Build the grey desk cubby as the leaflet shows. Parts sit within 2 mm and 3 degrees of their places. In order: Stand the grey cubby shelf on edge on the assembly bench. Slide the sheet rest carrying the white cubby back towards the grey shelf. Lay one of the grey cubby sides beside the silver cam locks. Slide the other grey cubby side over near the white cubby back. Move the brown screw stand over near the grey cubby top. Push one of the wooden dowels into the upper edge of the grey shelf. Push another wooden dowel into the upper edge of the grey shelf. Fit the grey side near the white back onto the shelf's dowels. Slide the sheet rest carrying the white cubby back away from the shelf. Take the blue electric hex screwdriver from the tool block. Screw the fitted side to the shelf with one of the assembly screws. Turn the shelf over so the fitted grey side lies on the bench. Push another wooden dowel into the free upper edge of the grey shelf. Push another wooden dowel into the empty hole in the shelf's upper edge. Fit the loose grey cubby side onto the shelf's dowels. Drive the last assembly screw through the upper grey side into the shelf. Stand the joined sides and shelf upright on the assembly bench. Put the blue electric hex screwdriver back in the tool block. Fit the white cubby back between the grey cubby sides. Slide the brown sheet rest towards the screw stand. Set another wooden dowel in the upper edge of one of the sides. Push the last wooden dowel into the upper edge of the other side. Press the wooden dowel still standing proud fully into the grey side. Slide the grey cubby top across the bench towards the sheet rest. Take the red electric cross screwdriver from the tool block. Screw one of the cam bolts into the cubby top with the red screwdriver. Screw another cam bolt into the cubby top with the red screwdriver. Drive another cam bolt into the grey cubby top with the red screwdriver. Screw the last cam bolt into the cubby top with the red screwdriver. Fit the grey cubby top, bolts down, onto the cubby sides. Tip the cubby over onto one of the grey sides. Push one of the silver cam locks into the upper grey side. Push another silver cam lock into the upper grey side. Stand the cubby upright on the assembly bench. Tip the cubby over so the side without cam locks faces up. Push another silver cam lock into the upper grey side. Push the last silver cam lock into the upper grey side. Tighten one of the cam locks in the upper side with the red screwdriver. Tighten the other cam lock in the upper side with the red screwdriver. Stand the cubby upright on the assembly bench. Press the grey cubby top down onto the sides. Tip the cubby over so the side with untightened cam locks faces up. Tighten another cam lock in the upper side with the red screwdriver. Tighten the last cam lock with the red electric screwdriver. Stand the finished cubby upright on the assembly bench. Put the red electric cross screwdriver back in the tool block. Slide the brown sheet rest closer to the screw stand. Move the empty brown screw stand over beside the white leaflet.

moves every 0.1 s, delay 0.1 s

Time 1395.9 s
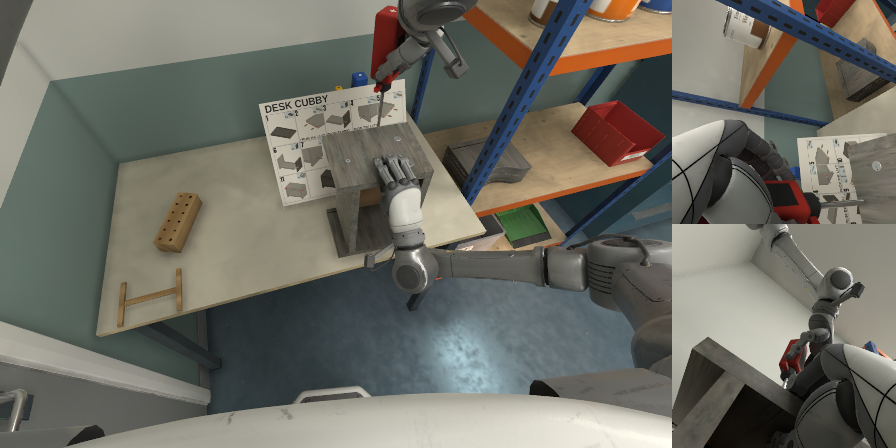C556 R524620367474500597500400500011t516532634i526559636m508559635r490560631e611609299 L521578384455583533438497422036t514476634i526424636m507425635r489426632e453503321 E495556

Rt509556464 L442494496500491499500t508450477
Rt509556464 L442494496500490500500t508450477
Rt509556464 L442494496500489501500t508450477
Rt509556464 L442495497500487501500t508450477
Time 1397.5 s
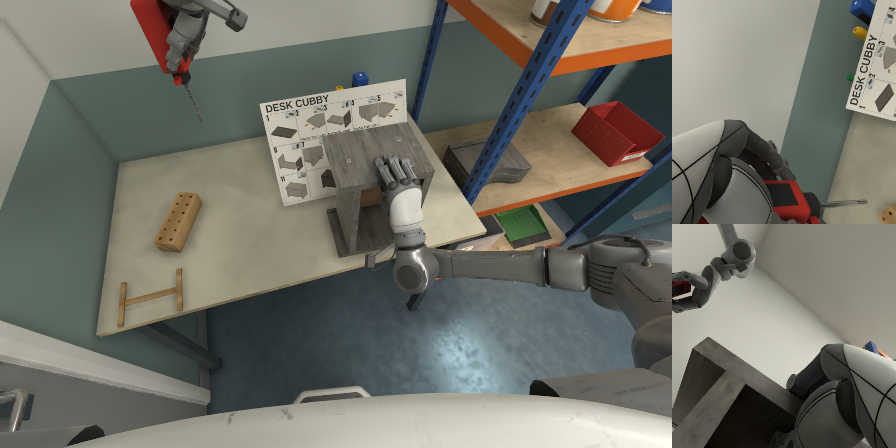C556 R524620367474500597500400500011t516532634i526559636m508559635r490560631e612609299 L432571381445583497499495400036t514476634i526424636m507425635r489426632e399494304 E495556

Rt510556464 L490497499
Rt510556465
Rt510556465 L501498498500500500500
Rt510556465
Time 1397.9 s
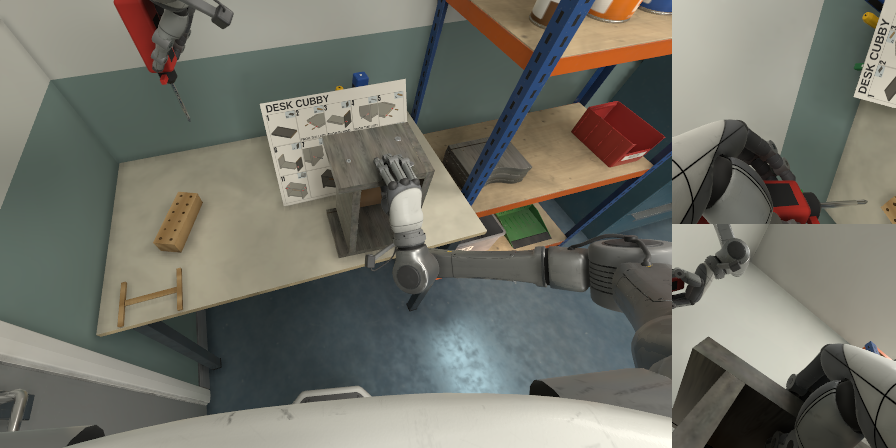C556 R524620367474500597500400500011t516532634i526559636m508559635r490560631e613609299 L427571381444583495502495400036t514476634i526424636m507425635r489426632e397494302 E495556

R497498498500500498500t510556465 Lt511450477i496532488
R485495496501500494500t510556464
R473492493502500491500t510556465e488499512 Lt512450477m500513496r501509497
R464489491503500488500t510557464r499493497 Lt512450476i498531488
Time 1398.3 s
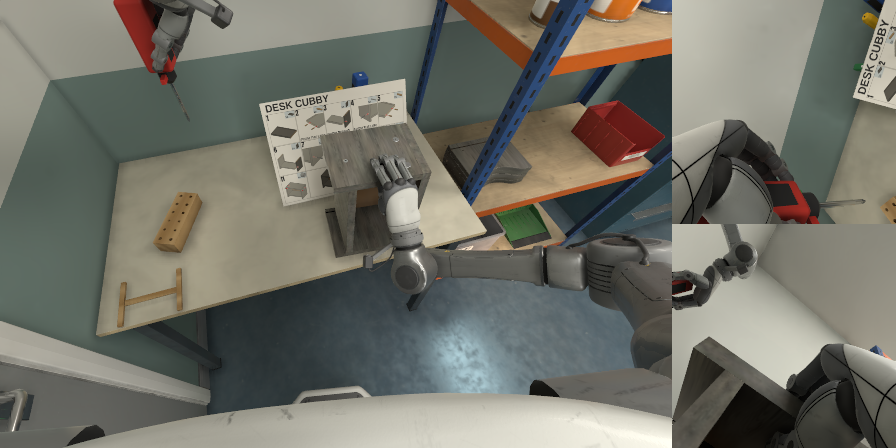C556 R521620366475501597495400499011t515531634i526558636m508558634r490558630e611609299 L427571381444583495502495400036t514476634i523424636m506425635r489427632e396494302 E495556

R463488491504499487500t510558464m498484491r499495498 Lt512449476
R463486490505499486500t510559464i492469481m498486492r500497499 Lt512450476r500508498
R465488489505499486500t510559464m499487493 Lt512450476i501530489r500507498
R465491488504499486500t510560464m500489494r500497499 Lt512450476
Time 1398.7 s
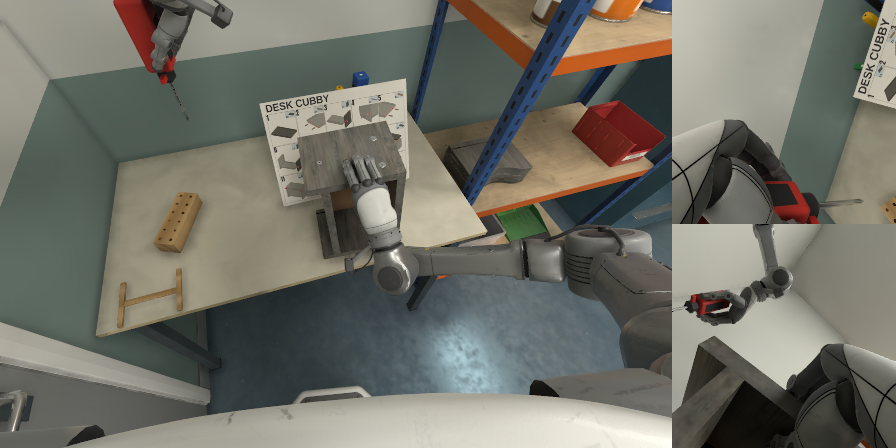C556 R506617362475501597478403495011t515529634i525557635m506556634r489555629e606609303 L427571381445583495502495400036t514476633i521423636m507425635r489427631e397494301 E495556

R466495489504499486500t510559463m499487492e482498514 Lt512450476i500531489
R465498490504499485500t510560463m497485491e480499514 Lt512450476i498532488
R465500491504499485500t510559464i492468481m498486492e480500512 Lt512450476
R465503491504499485500t510559463m497484490e479502510 Lt512450476i500531489m499513495
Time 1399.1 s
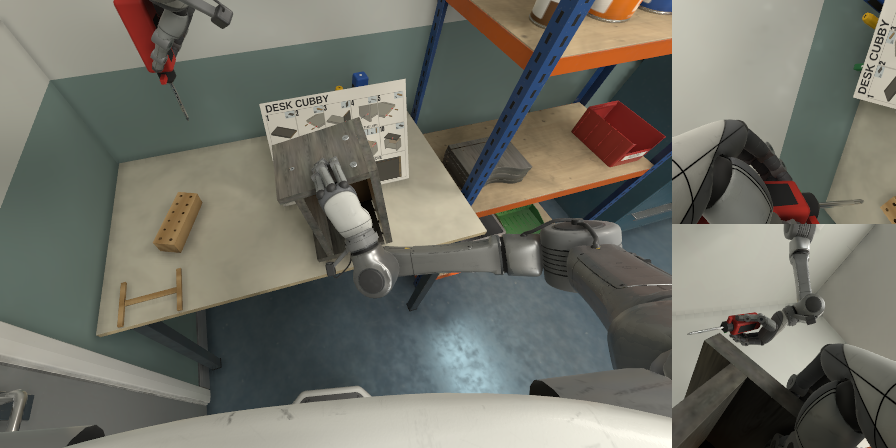C556 R492616359475500597462408491011t515530634i525558636m508556634r489555629e598611308 L427571381444583495502495400036t514476633i521423636m507425635r489427631e396494302 E495556

R465506492503499485500t510559464i492467480m499486492e479502509 Lt512450476i501530489
R465509492503499484500t510558464i492466479m500489494e478502509 Lt512450476
R466512491503499484500t510558464m502491495e477503507 L500499500t512450476
R468516491502499485500t509557464i491464478m504492496e477504505 Lt512450476i500531489
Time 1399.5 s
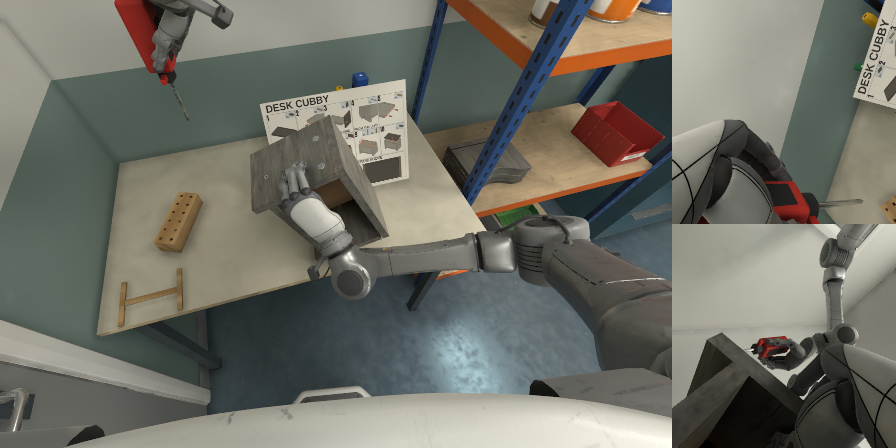C556 R478617356475499597445418485011t516532633i525560636m502558634r488556630e589612311 L427571381445583495502495400036t514476633i521423636m506425635r489427631e396494303 E495556

R469518491501499485500t509555465m503488494e477506503 Lt512450476
R470521491501500485500t508553466i491461476m501483491e477506502 Lt512449476
R472523490501500485500t509553465i491460477m500480489e477507501 Lt512449476
R474526491501500485500t508552466e478507499 Lt512449476
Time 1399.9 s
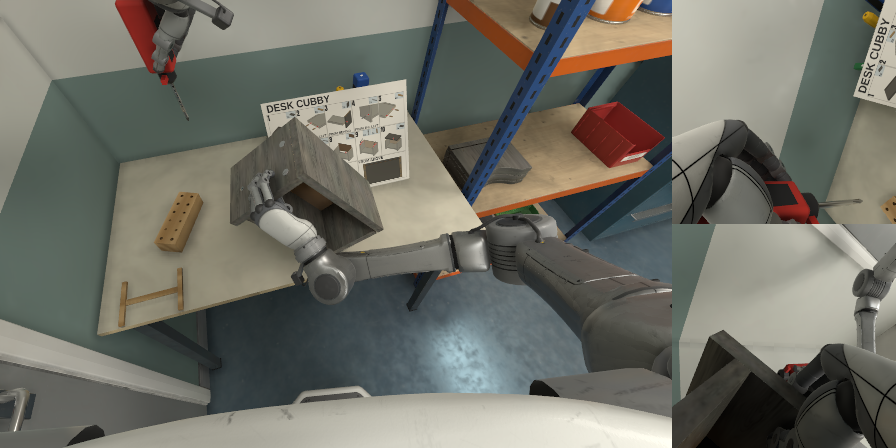C556 R464622353475499597431430481011t516536633i526564637m505562636r489561631e579614313 L428571381445583495502495400036t514476634i520423636m506425635r489427631e397495303 E495556

R476529491501500484500t508552466e479508497 Lt512449476
R478530494501501485500t508552466e479507496 Lt512450476
R479529495500501486500t509552465e478507496 Lt512450476
R478526494501501486500t509554464i492462479e476507496 Lt512449476
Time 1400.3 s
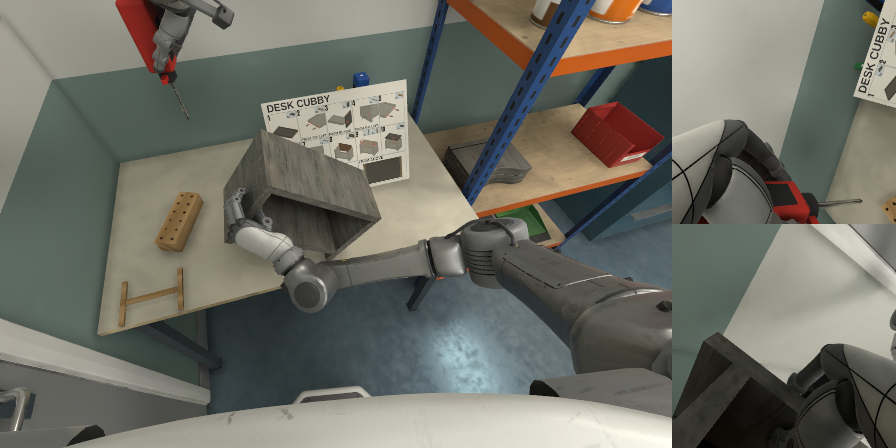C556 R452631350475499597419446478011t516535633i526562637m505562636r489561632e569617313 L428571382445583495502495400036t514476633i520423636m506425635r489427631e397495303 E495556

R477526493501500486500t509554464e476507495 Lt512449476
R478526492502500487500t509554464m500481490e476506494 Lt512449476
R480527493501501488500t509554464e476506493 Lt512449476
R482528494501501488500t509554464i492463479e476506492 Lt512449476
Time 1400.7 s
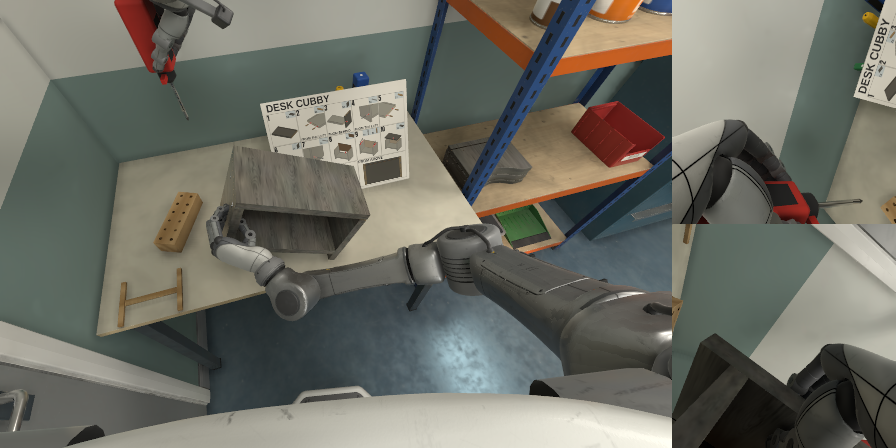C556 R441642346474500597410463476011t516534633i526561637m511561636r489561632e560619310 L428571381445583495502495400036t514476634i520423636m506425635r489427631e397494302 E495556

R483528495502501487500t509555464e477506492 Lt512449476
R485528495502501488500t509555464m494481490e478505492 Lt512449476
R487526495501501489500t510555464i492464480 Lt512449476
R491521496501501491500t510555464m494480489 Lt512449476
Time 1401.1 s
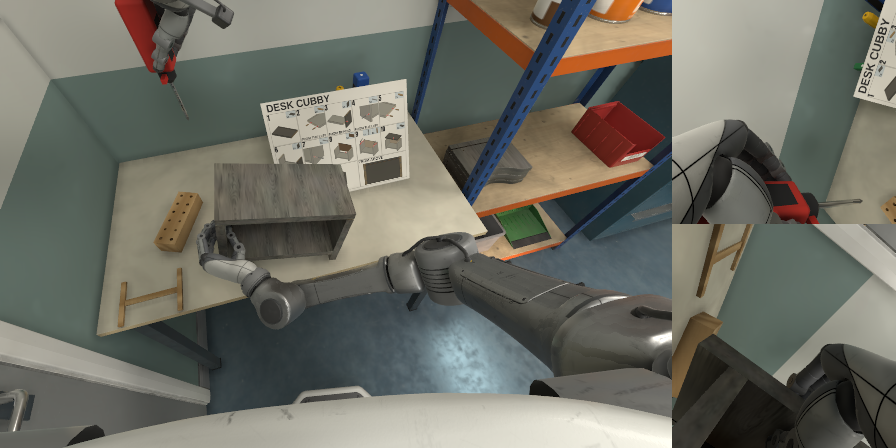C556 R433653344475501597405480476011t516534634i526561637m511561635r489561632e550621307 L428571381445583495502495400036t514476634i520423636m506425635r489427631e397494302 E495556

R495516497501500493500t510555464i492465480 Lt512449476
R498512498501500495500t510555463 Lt512449476
R498510498500501496500t510555463 Lt512449476
R498510498500501496500t510555463 Lt512449476
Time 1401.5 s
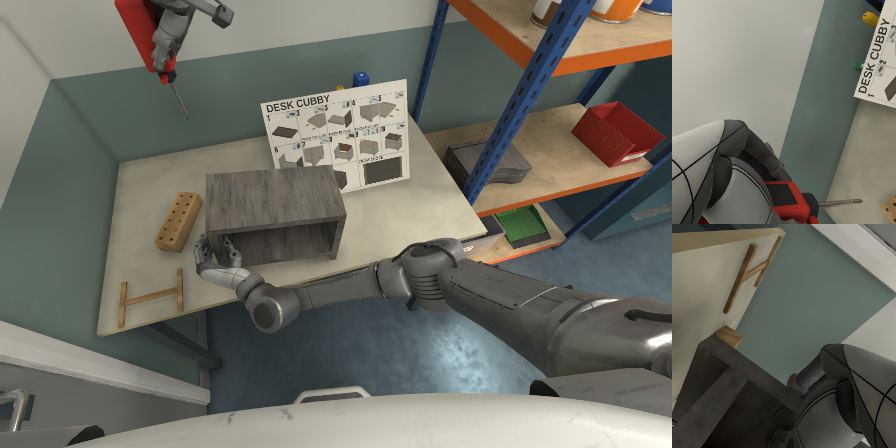C556 R430660343475501597404491475011t516534633i526561637m510561636r489561632e545623305 L428571381445583495502495400036t514476634i520423636m506425635r489427631e397494302 E495556

R498509499500501496500t510555463 Lt512449476
R499509499501501496500t511555463 Lt512449476
R499509498501501497500t511555463 Lt512449476
R499508498501501497500t511555463m496479489 Lt512449476
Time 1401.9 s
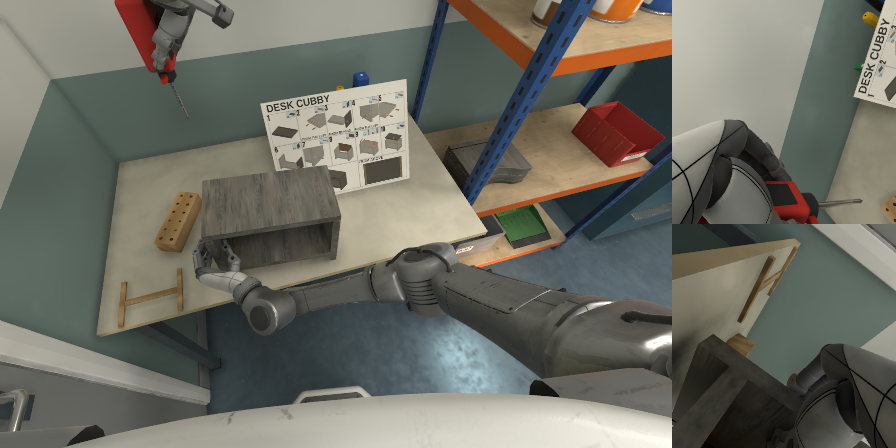C556 R428665343475502597403497475011t516534633i526561637m510561636r489561632e542623303 L428571381445583495502495400036t514476634i520423636m506425635r489427631e397494302 E495556

R499506498500501497500t511555463 Lt512449476
Rt511555462 Lt512449476
Rt511555462m499481490 Lt512449476
Lt512449476
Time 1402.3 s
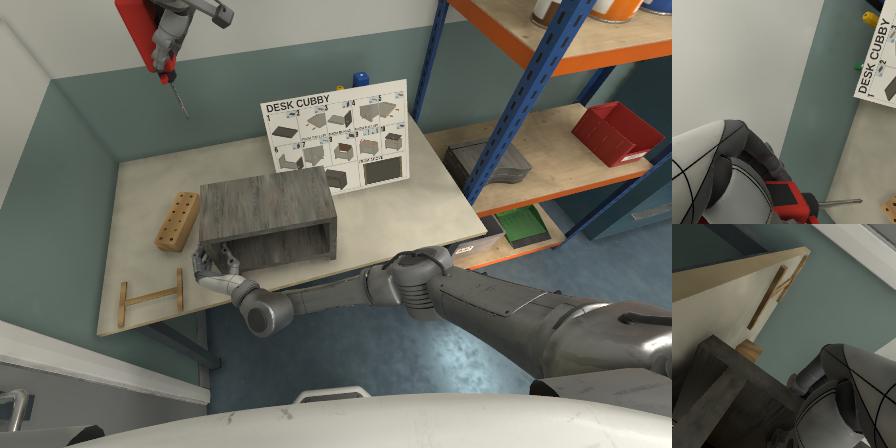C556 R427668343475502597403501475011t516534633i526561637m505561636r489561632e540624301 L428571381445583495502495400036t514476634i520423636m506425635r489427631e397494302 E495556

Lt512449476
Rt511555463m494478487 Lt512449476
R505498500 Lt512449476m500513496
R515498502 Lt512449476
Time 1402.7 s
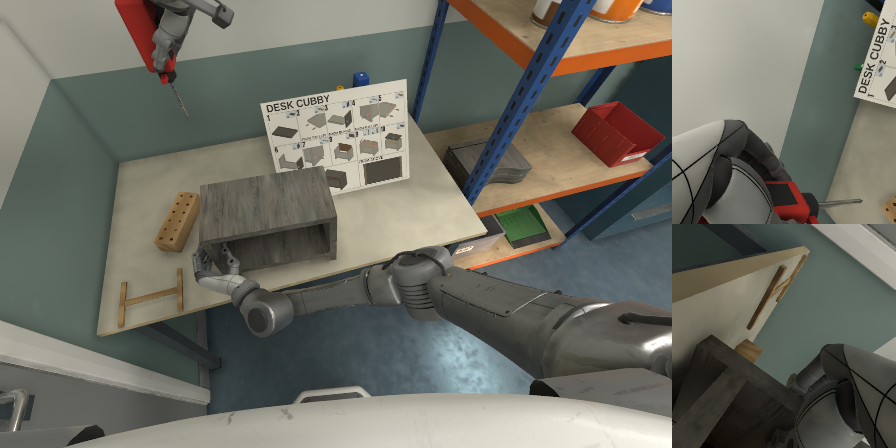C556 R427668343475502597403500475011t516534633i526561637m509561636r489561632e540624301 L428571381445583495502495400036t514476634i520423636m506425635r489427631e397494302 E495556

R525498505t512556462i492466481m497480489 Lt512449476
R531497507 Lt512449476
R532497507501500501500 Lt512449476
R531497507e523494511 Lt512449476
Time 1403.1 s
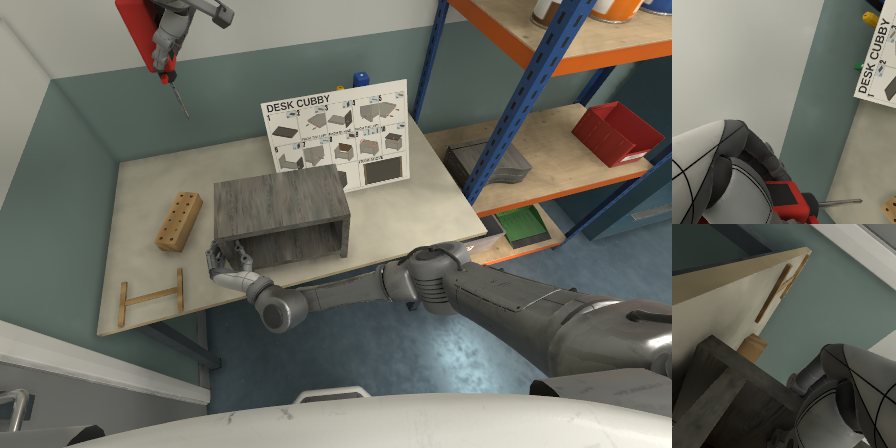C556 R436668345475503597403501475011t516534633i526561637m508561636r489561632e548624304 L428571381445583495502495400036t514476634i520423636m506425635r489427631e398494302 E495556

R530498507500500500500e523493511 Lt512449476
R529497507m497479488r500490496e522494509 Lt512449476
R530498507e523494507 Lt512449476
R530497507e522493507 Lt512449476
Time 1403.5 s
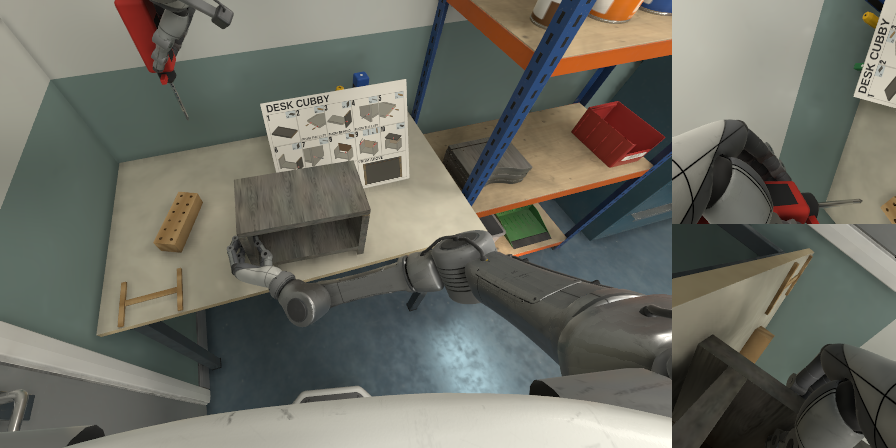C556 R448668348474503597403501474011t516534633i526561637m507561636r488561632e558621308 L428571381445583495502495400036t514476634i520423636m506425635r489427631e397494302 E495556

R530498507501500501500t513556461m499481490 Lt512449476
R530498506 Lt512449476
R530498507 Lt512449476
R530497507500500500500m498480489 Lt512449476
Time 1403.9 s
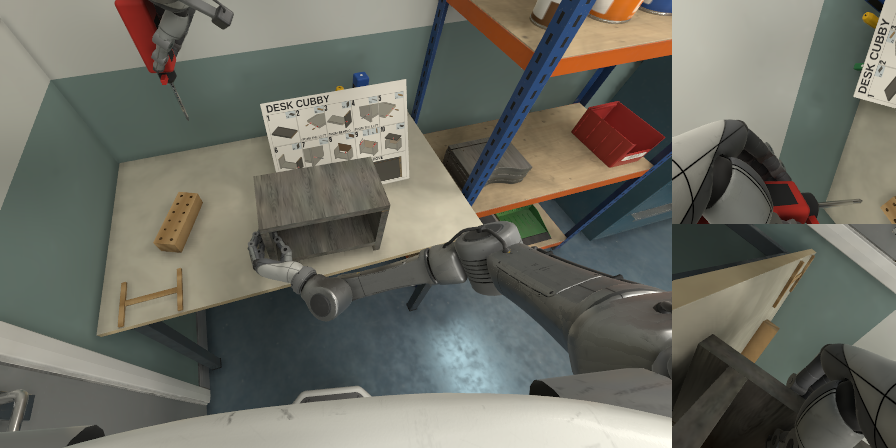C556 R459668351474502596404501474011t516534633i526561637m508561636r488561632e568619310 L428571381445583495502495400036t514476634i520423636m506425635r489427631e397494302 E495556

R530497507 Lt512449476
R530497506 Lt512449476
R530498506m500482490 Lt512449476
R529498507501500501500e517489506 Lt512449476
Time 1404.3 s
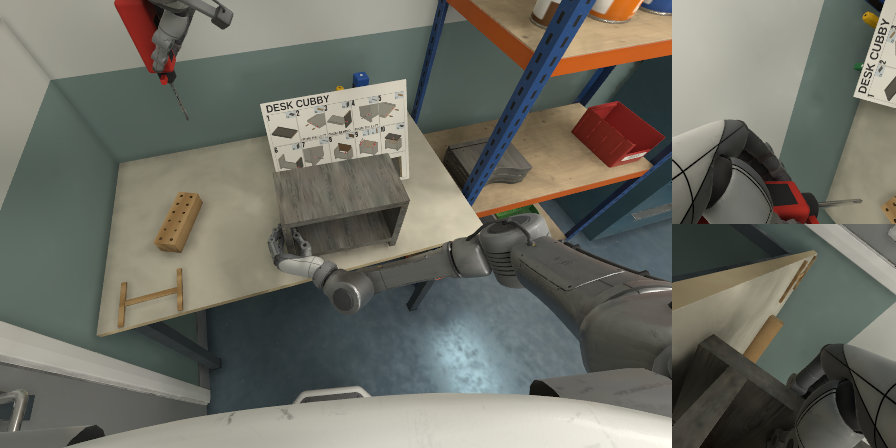C556 R471668354473503596404502473011t516534633i526561637m504561636r488561632e578615312 L427571381445583495502495400036t514476634i520423636m506425635r489427631e397494302 E495556

R529498507m502484492e516488507 Lt512449476
R529497507500500501500m503485493 Lt512449476
R527497506 Lt512449476
R522497505m500482490r501489495 Lt512449476
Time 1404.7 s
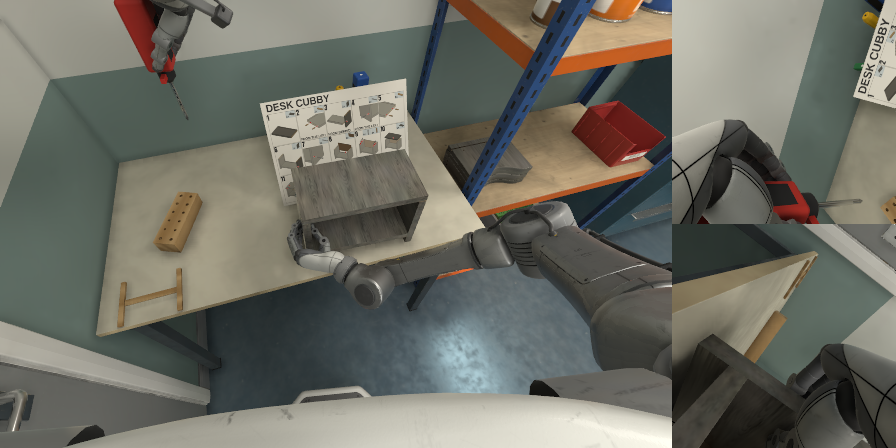C556 R482668357472502596404501472011t516534633i526561637m504562636r488562632e586610314 L427571381445583495502495400036t514476634i520423636m506425635r489427631e397494302 E495556

R516498503 Lt512449476
Rm503484492 Lt512449475
Rm505486493r501490496 Lt512449475
Lt512449475
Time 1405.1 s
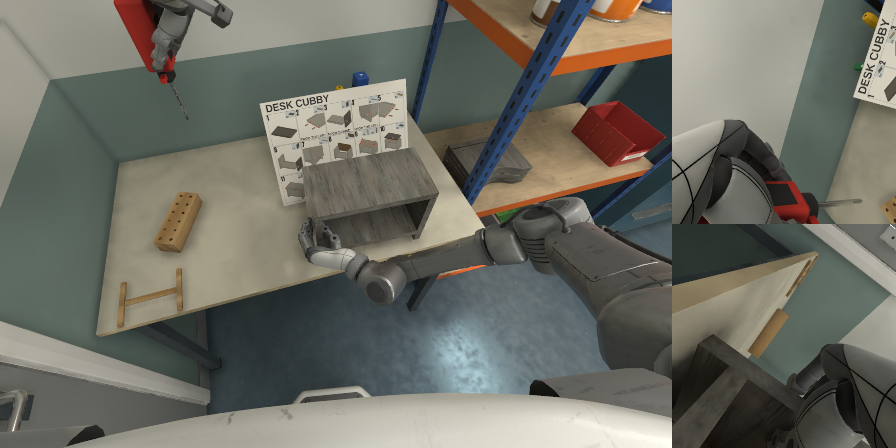C556 R487668359472503596404501472011t516534633i526561637m504562636r489561632e590607314 L427571381445583495502495400036t514476633i520423636m506425635r489427631e397494302 E495556

Rm500482490r500490496 Lt512449476r500506499
Rm499480489 Lt512449476
R500499499t509542479i494477489m501487493r500493497 Lt512449476
R499500499t502511497i499495498m505497499r501499500 Lt512450476r501507498
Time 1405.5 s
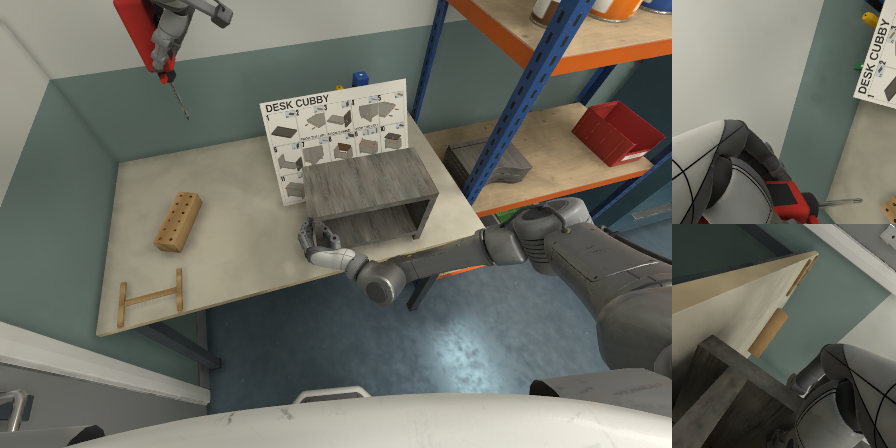C556 R487668359472502596404501472011t516534633i526561637m502561636r488561632e590608314 L427571381445583495502495400036t514476634i520423636m506425635r489427632e397494302 E495556

R499500499t500500499i499501500m504501500r501501500 Lt512450476
Rt500500499i499501500r500501500 Lt512450476
R500500499t500500499i499501500m501501500r500501500 Lt512450476r500507498
Rt500501500i500501500m500501500r500501500 Lt512450476
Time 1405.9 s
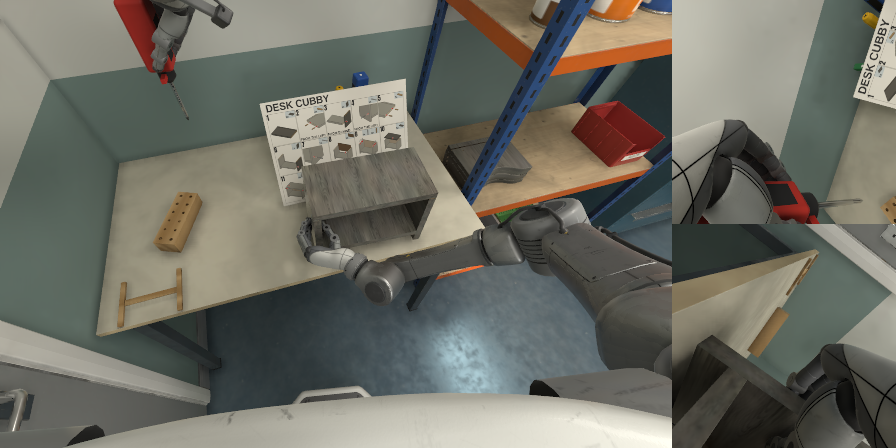C556 R486668359473502596404501473016t515531633i527563637m507563636r489563632e589608315 L427571381445583495502495400036t514476634i520423636m506425635r489427631e397494302 E495556

Rt500498500i499504500m500504500r500504500 Lt512450476
Rt499497500i499508499m500507499r500507499 Lt512450476
Rt499494500i499510498m500509499r500509499 Lt512450476
R501499499t499493501i499510499m500509500r499510500 Lt512450476
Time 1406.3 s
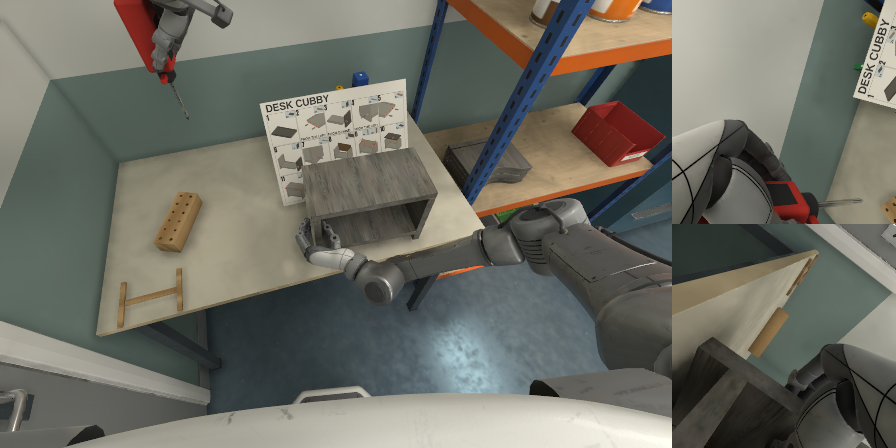C556 R486668359473502596404501473023t515529633i526568636m507568636r489568631e589608314 L427571381445583495502495400036t514476633i520423636m506425635r488427631e397494302 E495556

R502499499t499492501i499510500m500510500r499510500 Lt512450476
Rt499493500i499509500m500509500r500509500 Lt512450476
Rt499496500r500506500 Lt512450476
Rt500499500i500502500 Lt512450476
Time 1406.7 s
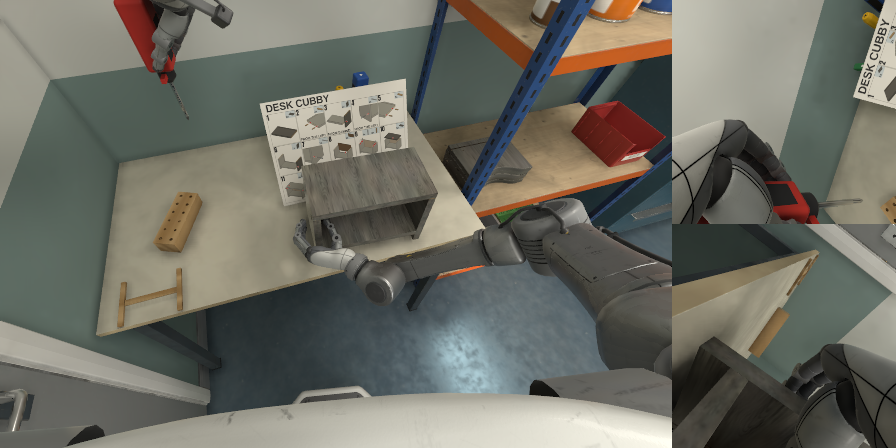C556 R487668359473502596404501473044t514520634i525580635m507580636r489580631e589608314 L427571381445583495502495400036t514476633i520423636m506425635r488427631e397494302 E495556

R500499498 Lt512450476i502531489
R503498488 Lt512450476
R507498472 Lt512449476
R513498458e516506486 Lt512450476i497531488
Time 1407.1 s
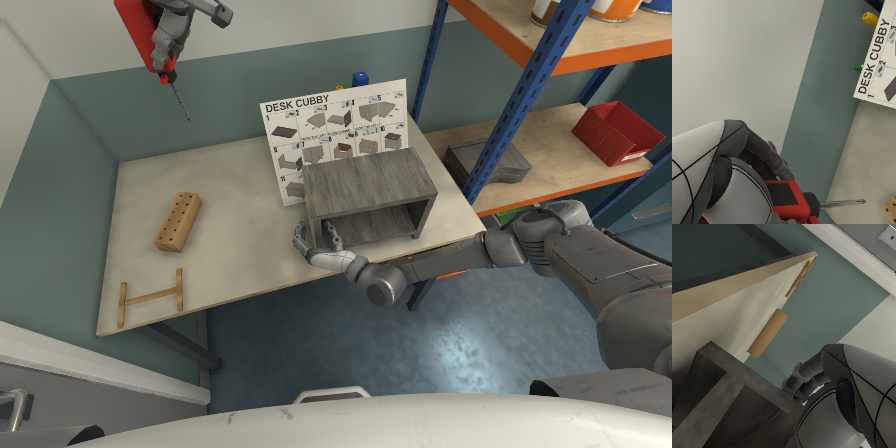C556 R488668356473502596404501473046t513520634i525581636m507582636r489582631e590608314 L427571381445583495502495400036t514476634i525423636m506424635r489426632e397494302 E495556

R517498450e519507483 Lt512450476i497532488
R528500458502500500500 Lt512449476
R541502473503500501500 Lt512449476i499531489m500514495
R550503492504501501500 Lt512449476i497532488
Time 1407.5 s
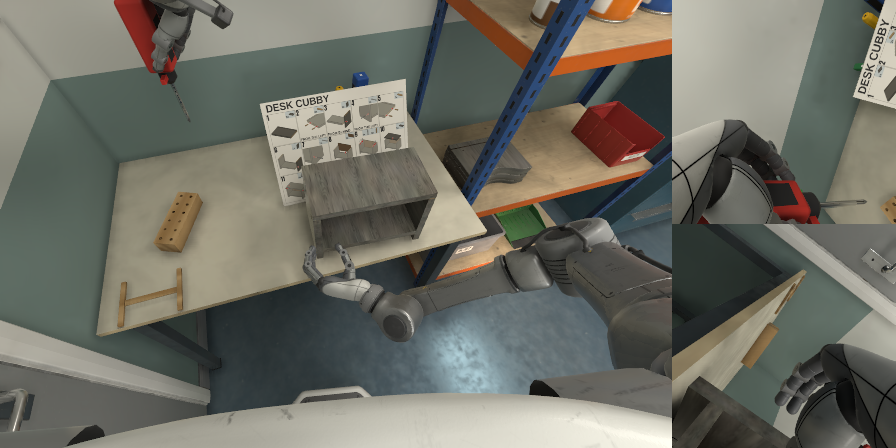C556 R497668340473501596404501473046t513520634i525581636m507582636r489582631e599611307 L427571381445583495502495400036t514476634i525424636m506424635r489426632e397494303 E495556

R554504505504501501500 Lt513449476
R556505513504501501500e523481499 Lt513449476
R556504514504501501500e520481500 Lt513449476
R555504513504501501500 Lt513449476
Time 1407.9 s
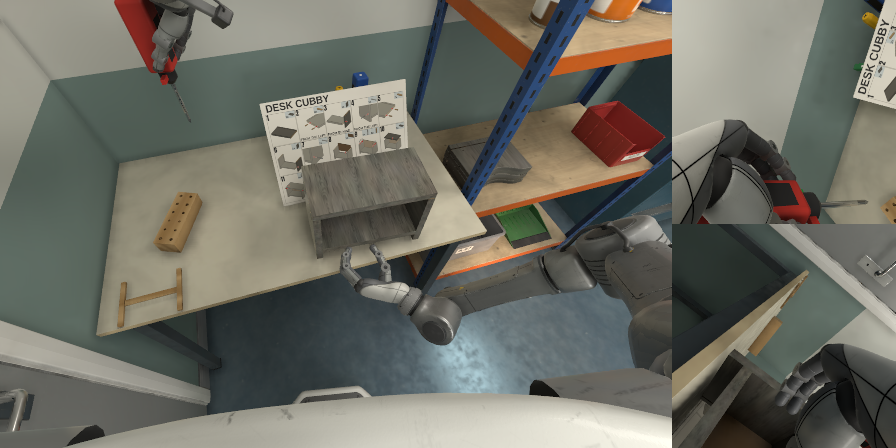C556 R519670342474496596404501474046t513520634i525581636m507582636r489582631e610605304 L427571381445583495502495400036t514476634i526424636m507424635r489426632e396494302 E495556

R555504513504501501500 Lt513449475
R554504513504501501500 Lt513449475
R553504512504501501500 Lt514449475r500508498
R549504511503502501500 Lt514449475
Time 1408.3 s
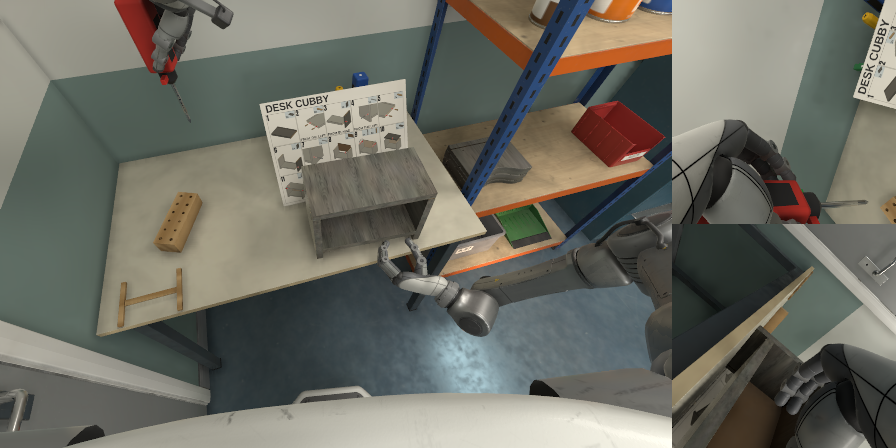C556 R541672348474491596403500474046t513520634i525581636m507582636r489582631e618599302 L427571381445583495502495400036t514476634i526424636m507424635r489426632e396494302 E495556

R543504510503502501500 Lt514449475i495532487
R533502508503501501500e502499498 Lt514449475
R525501505e500499501 Lt514449475i497532488
R514500503501501500500 Lt515449475i500531489
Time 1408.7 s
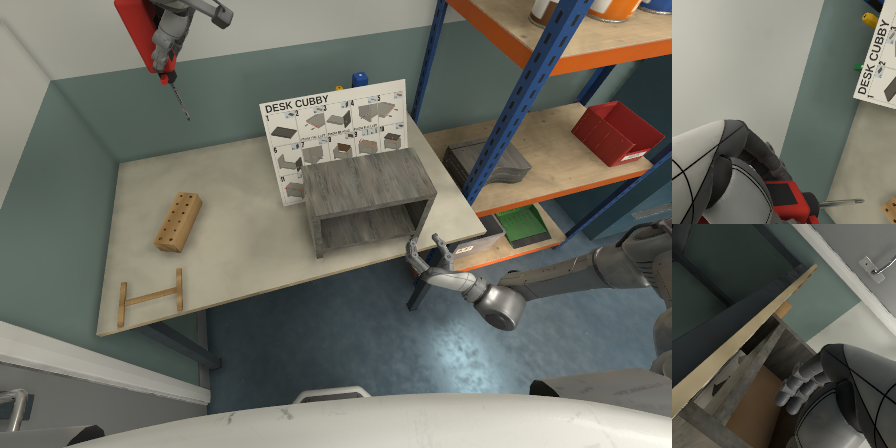C556 R558673352475487596403500475046t513520634i525581636m507582636r489582631e622597300 L427571381444583495502495400036t514476633i521423636m506424635r489426632e396494302 E495556

Lt515449475
R500499499 Lt515449475i498532488r500508498
Lt515449475i500531488
Lt515449475i500531489
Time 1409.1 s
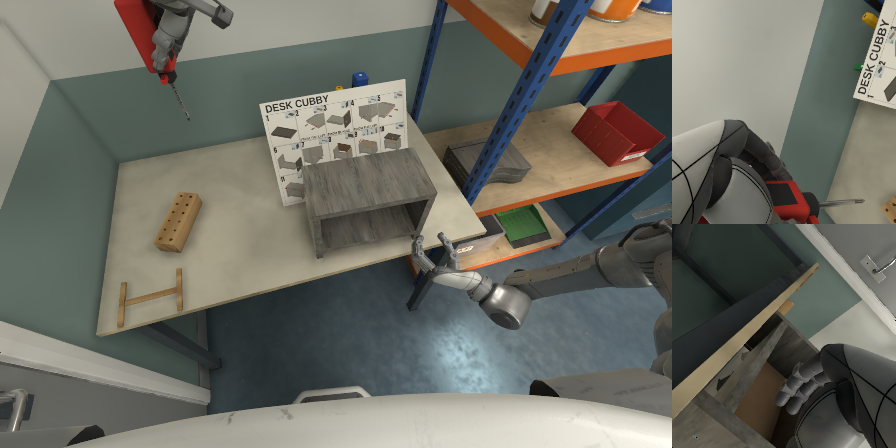C556 R561674352476486596403500476046t513520634i525581636m507582636r489582631e622597300 L427571381444583495502495400036t514476633i522423636m506424635r489426632e396494302 E495556

Lt515449475
Lt515449475i498532488
R498499500 Lt515449475
Lt515449475
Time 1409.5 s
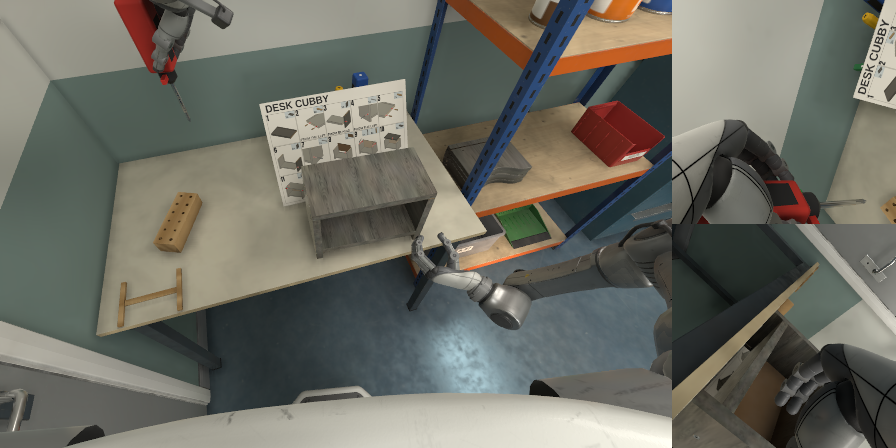C556 R561674352476486596403500476046t513520634i525581636m507582636r489582631e622597299 L427571381444583495502495400036t514476634i524423636m507424635r489426632e396494302 E495556

Lt515449475
Lt515449475
Lt516449475
R500495498499501500500t501503500i500497500m500497500r500497500 Lt516449475
R502484497494502501500t501506500i500495500m500495500r500495500 Lt516449475
R504472495490503502500i500495500m500495500r500495500 Lt516449475
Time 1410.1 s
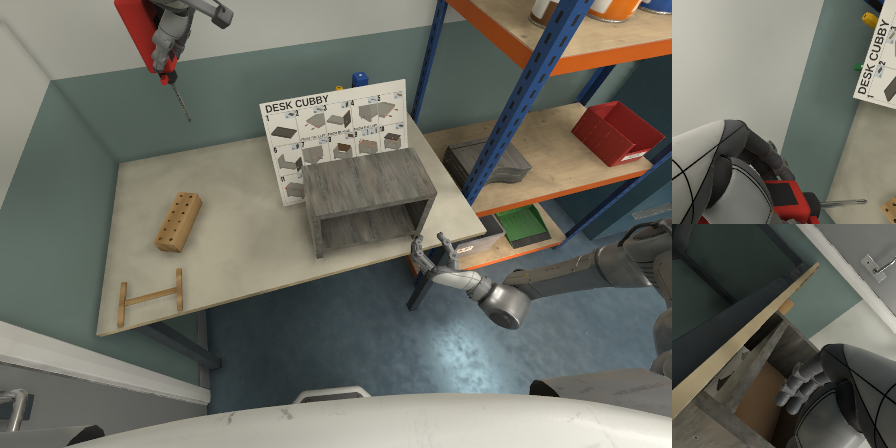C556 R560673352477487596403500476044t514520634i525581636m507581636r489582632e622596300 L427571381444583495502495400036t514476634i525424636m507424635r489426632e396494302 E495556

R506463493486505503500t501505500i500494500m500494500r500495500 Lt516449475
R506458492484505504500t501504500i500494500m500495500r500495500 Lt516449475
R507456492483505504500t501504500i500494500m500494500r500495500 Lt516449475
R507455493483505504500t501504500i500494500m500494500r500495500 Lt516449475
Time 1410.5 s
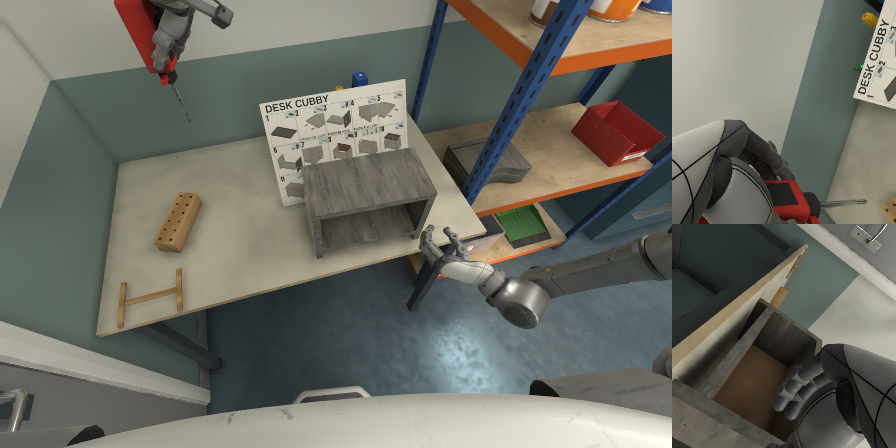C556 R563661350483505599402492484031t515527634i525573636m507574636r489575631e633580298 L427571381444583495502495400036t514476634i525424636m507424635r489426632e396494302 E495556

R506455493483506504500t501504500i500494500m500494500r500495500 Lt516449475
R504456495483506504500t501504500i500494500m500494500r500495500e516450488 Lt516449475
R500458500483505503500t501504500i500494500m500494500r500495500 Lt516449475
R494459507482505502500t501504500i500494500m500494500r500495500 Lt516449475
